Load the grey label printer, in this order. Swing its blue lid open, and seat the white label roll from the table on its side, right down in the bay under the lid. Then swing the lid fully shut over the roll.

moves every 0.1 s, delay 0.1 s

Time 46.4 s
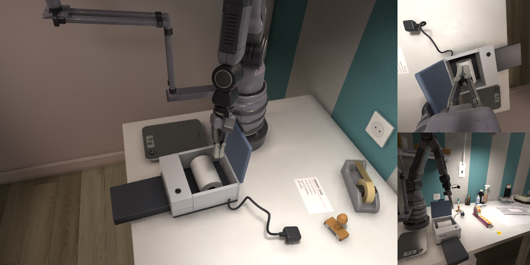C544 R512640383493596473404486474000

R512469493491497487500
R521468497493494484500
R528472503496491484500
R531482509502489485500
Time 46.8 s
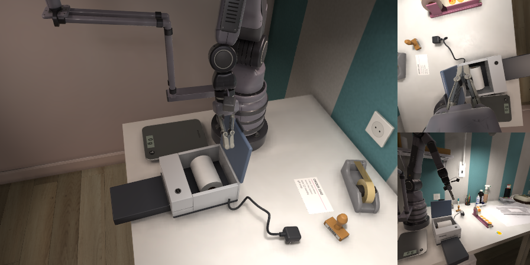C544 R518628381513591461405501470000

R530492514507489486500
R528499516511489487500
R526502516512489487500
R524504515513489488500
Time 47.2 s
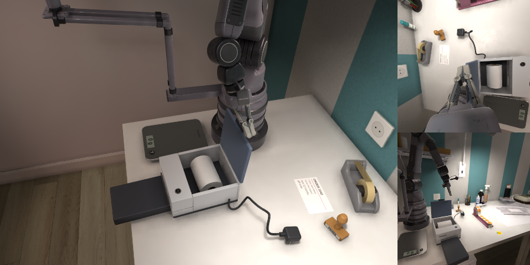C544 R531624386536590474413523457000

R521507514513490490500
R517515511514492492500
R511523508513496493500
R497526502511501495500
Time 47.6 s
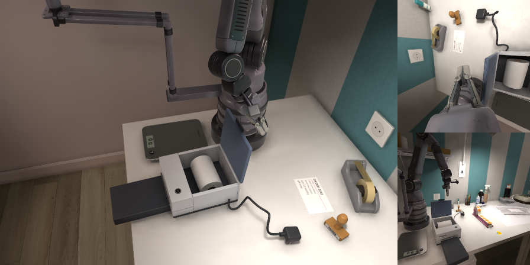C544 R539629391551586497423543452000

R482522497509506496500
R468511493505508497500
R459503492502507498500
R453503491501504497500
